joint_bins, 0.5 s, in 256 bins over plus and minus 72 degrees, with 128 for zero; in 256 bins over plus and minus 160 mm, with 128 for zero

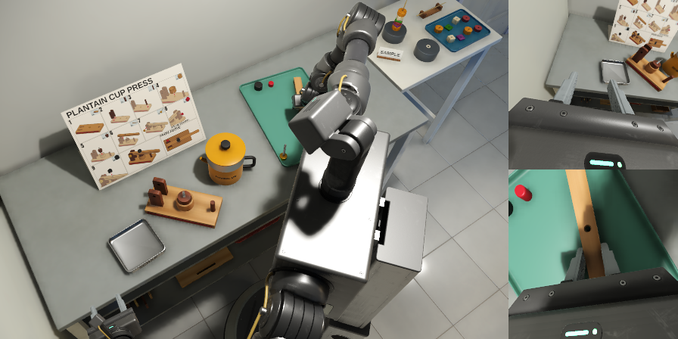R joints 76 93 -147 105 -8 -40 -24, 190 -688 31, 17 -44 -88, -93 -36 0, 28. L joints 17 62 -29 121 -34 -13 -115, 512 269 233, 62 -61 -50, -71 -71 -1, 54. Torso joints 889. Base. Camera 119 506 1435, 10 -52 -85, -96 -27 5

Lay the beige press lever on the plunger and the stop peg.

110 135 154 133 120 128 126 0 128 128 128 128 128 128 128 125 128 128 128 128
